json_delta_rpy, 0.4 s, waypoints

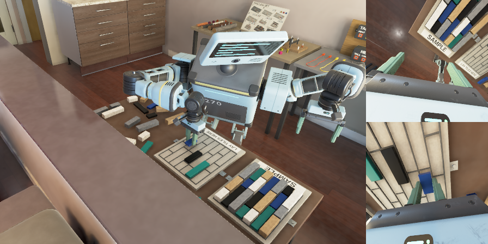R 428 -64 48, 0 0 -100, -42 -91 0, 27. L 453 411 260, 0 0 -100, 0 -100 0, 110. Base. Camera 1373 210 842, -77 -26 -58, -36 93 6

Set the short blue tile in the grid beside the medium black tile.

{"right": {"position": {"x": 0.3, "y": -1.0, "z": -8.8}, "grip": 0.19}, "left": {"position": {"x": -0.1, "y": 0.0, "z": -0.1}}}
